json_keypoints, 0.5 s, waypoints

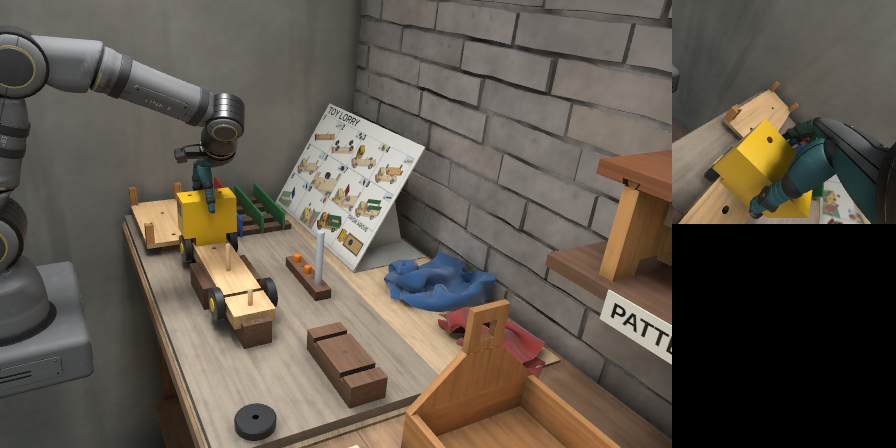R 423 92 160, 0 1 -100, 3 100 1, 80, tips 13 -7 104, 20 84 105, 5 86 105. Camera 147 -914 576, 45 79 -41, 88 -47 6
{"arm": {"points": [422.8, 90.7, 280.2, 420.9, 41.8, 159.8, 424.3, 141.4, 160.5], "thumb": [12.9, -7.1, 104.1], "index": [20.1, 83.7, 105.1], "middle": [5.2, 86.5, 105.3]}}

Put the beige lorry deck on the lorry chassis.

{"arm": {"points": [417.4, 97.0, 316.9, 411.1, 67.6, 197.3, 423.2, 122.8, 196.5], "thumb": [12.9, 15.8, 104.7], "index": [20.1, 62.8, 105.4], "middle": [5.2, 63.4, 105.3]}}
